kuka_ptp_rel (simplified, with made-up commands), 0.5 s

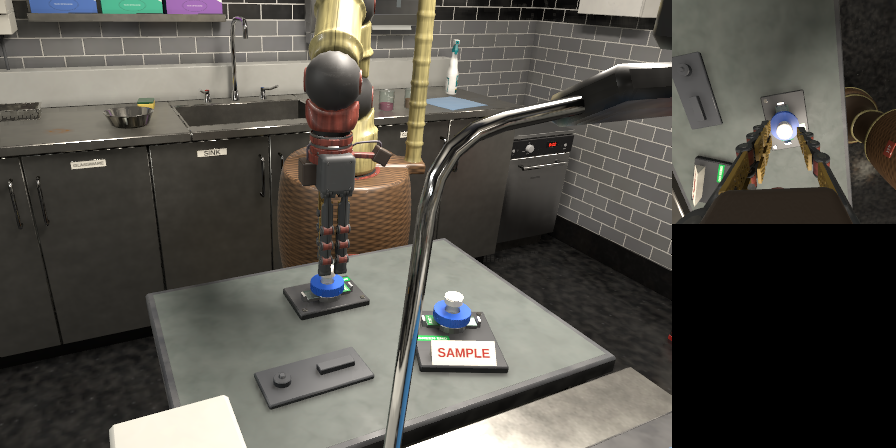R joints 6 9 38 80 0 53 70, 614 -67 89, 0 -1 -100, -97 -24 0, 41. Torso joints 207. Base. Camera 1378 -98 486, -91 5 -41, 4 100 3

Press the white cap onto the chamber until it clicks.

PTP_REL {A1 -0.07, A2 0.52, A3 0.44, A4 0.04, A5 -0.01, A6 -1.01, A7 0.08}
